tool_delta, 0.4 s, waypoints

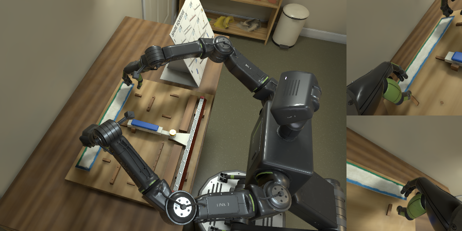R -141 880 843, 0 100 -1, -86 1 50, 33, tips 15 23 124, 24 71 125, 6 70 125, -10 40 66, -21 39 59. L -233 867 522, 1 100 -1, 76 -1 -65, 33, tips 15 -23 124, 24 -70 126, 6 -71 125, -10 -40 66, -22 -39 60. Base. Camera 945, 3 79 61, 100 -4 0

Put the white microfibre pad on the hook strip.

R509544512499500510501t500500500i500500500m500500500r500500500l500500500 L445486521500500460501t500500500i500500500m500500500r500500500l500500500 B500500500
